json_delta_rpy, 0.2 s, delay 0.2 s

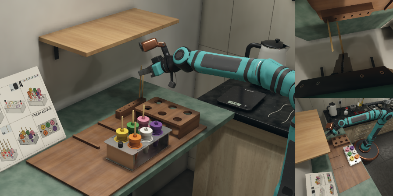R 774 150 1079, 81 35 -47, -40 92 -1, 4. Camera -778 1282 1885, 72 -54 -43, -58 -81 4

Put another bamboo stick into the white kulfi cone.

{"arm": {"position": {"x": -49.8, "y": -6.3, "z": 6.2}, "rotation": {"roll": 1.1, "pitch": -5.6, "yaw": 0.4}, "grip": 0.00}}
